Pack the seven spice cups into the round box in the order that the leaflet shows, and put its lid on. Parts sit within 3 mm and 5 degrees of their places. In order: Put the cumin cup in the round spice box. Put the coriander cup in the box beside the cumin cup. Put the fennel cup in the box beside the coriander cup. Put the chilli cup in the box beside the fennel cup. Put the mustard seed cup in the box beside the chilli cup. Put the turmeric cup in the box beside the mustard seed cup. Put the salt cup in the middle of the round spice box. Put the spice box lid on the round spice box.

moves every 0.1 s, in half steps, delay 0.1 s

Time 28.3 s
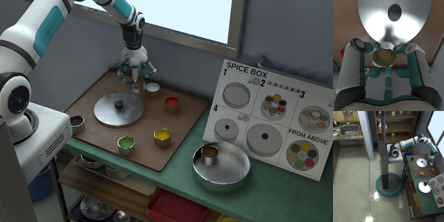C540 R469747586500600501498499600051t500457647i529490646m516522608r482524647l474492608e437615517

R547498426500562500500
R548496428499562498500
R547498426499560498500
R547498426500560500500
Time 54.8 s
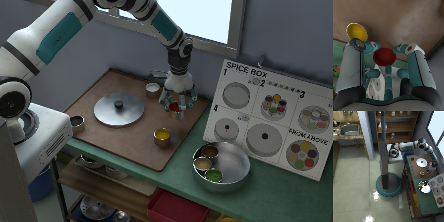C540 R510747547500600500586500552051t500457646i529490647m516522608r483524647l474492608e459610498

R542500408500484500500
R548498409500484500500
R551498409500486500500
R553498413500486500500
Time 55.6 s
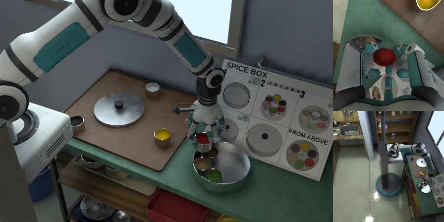C540 R532747508499600500572501570051t500457646i529490647m516522608r483524647l474492608e472608478

R566498426500486500500
R562502431499486498500
R554504441499488498500
R538508456499492498500
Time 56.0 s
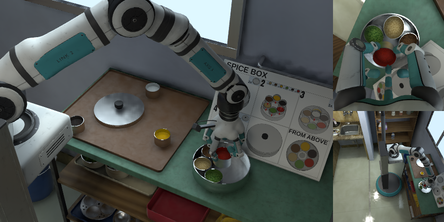C540 R547748492499600500564500577051t500457646i529490647m516522608r483524647l474492608e479613469

R525508472
R511504488500498500500
hold
R497498499
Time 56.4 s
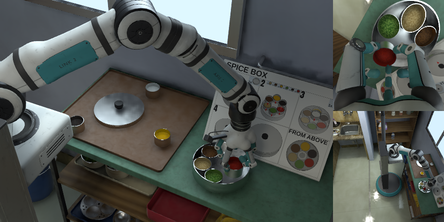C540 R554750485499600500561501580051t500457646i529490647m516522608r483524647l474492608e482617465

hold
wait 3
R496496501
hold
hold
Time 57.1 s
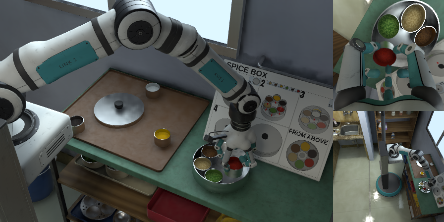C540 R553750485499600500561501580051t500457646i529490647m516522608r483524647l474492608e482617465

hold
R497510499
R497526499501500497500
R496534498
R497536495
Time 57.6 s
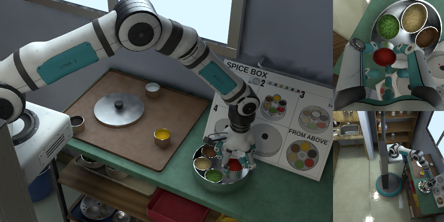C540 R553753485500600500561500580051t500457646i529490647m516522608r483524647l474492608e482619466

R496534493
R497530495
R497522495
R498514497
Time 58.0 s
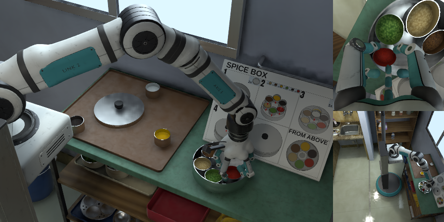C540 R553761485500600500561500580051t500457646i529490647m516522608r483524647l474492608e484624466

hold
hold
Rt500501500i499500500r500500499
hold
Rt500501500
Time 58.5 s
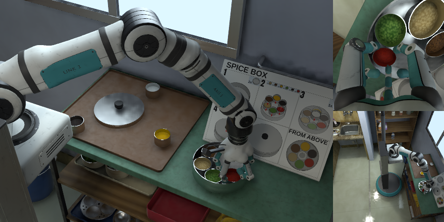C540 R553763484500600500561500580052t500456646i530490647m516522608r482525647l474492608e485626466

Rt500501500i499500500r501499500
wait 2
Rt500497500i501500500r499501500
Rr499500500
hold
Rr499500500
Rr500501500
Ri501500500
Rr500501500
hold
Ri501499500
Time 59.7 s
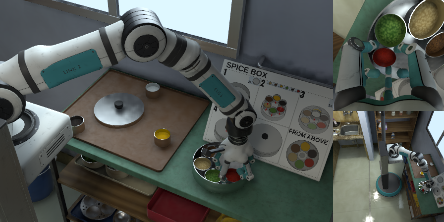C540 R553763484500600500561500580055t500453646i532490647m516522608r481526647l474492608e485626466

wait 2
R497476499i501500499r499502499
R493452500
R469440511500496500500
R440444525500492500500
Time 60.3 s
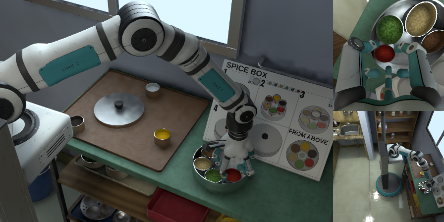C540 R552756485501600500560500580056t500453646i533490647m516522608r480528647l474492608e484622465

R417458538500490500500
R404476544498490501500
R400490544499490503500
R399494542501488502500
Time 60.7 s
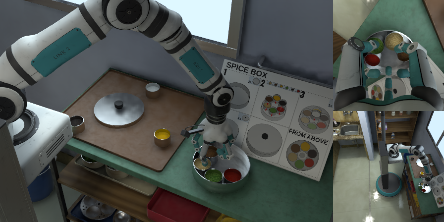C540 R534749493501600500554500584057t500453646i533490646m516522608r480528646l474492608e475608470

R397496543500488500500
R397498543500490500500
R400498544501490502500
R400498544501490502500
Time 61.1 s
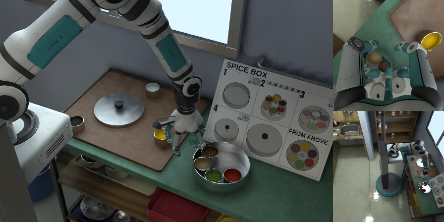C540 R512749503501600500547500588057t500453646i533490646m516522608r480528646l474492608e466599477

R399498542501490502500
R399498542501490502500
R400500544500488500500
R400500544500488500500
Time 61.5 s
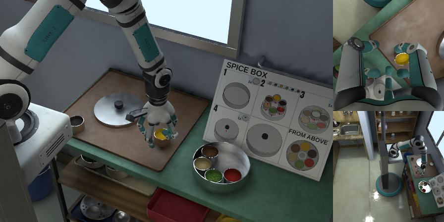C540 R490749513501600500540500592057t500453646i533490646m516522608r480528646l474492608e457594484

R399498542501490502500
R400498544501490502500
R401498543501490502500
R400500541501490502500
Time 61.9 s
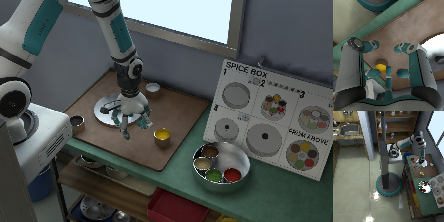C540 R468749523501600500532500595057t500453646i533490646m516522608r480528646l474492608e445591493

R400498544501490502500
R400498544501488502500
R401498543501488502500
R401500543501490502500
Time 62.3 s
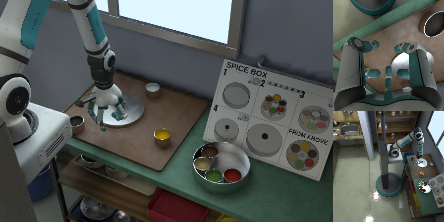C540 R445749532501600500524500597057t500453646i533490646m516522608r480528646l474492608e432590500

R401502543501490502500
R403504542501490502500
R409510540501490502500
R420518535501492502500
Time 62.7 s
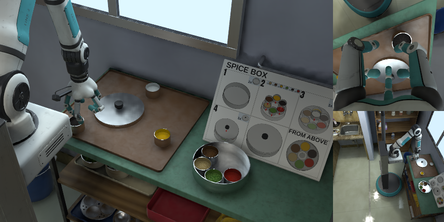C540 R424750542501600500517500599057t500453646i533490646m516522608r480528646l474492608e418591506

R446524523501494502500
R471524514501496502500
R491514504
R499504498
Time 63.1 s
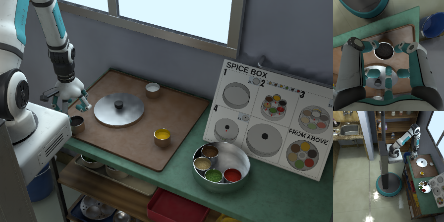C540 R413755547501600500513500599057t500453646i533490646m516522608r480528646l474492608e410596512

hold
R501498497
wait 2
R501498497
hold
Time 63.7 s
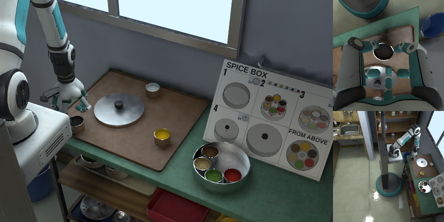C540 R413755547500600500513500599057t500453646i533490646m516522608r480528646l474492608e410597512

R504498495
hold
hold
hold
R502504496
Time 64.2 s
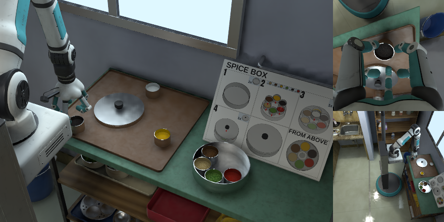C540 R413755547500600500513500599057t500453646i533490646m516522608r480528646l474492608e410596512

R505512492
R505516492
R504518495
R502518496
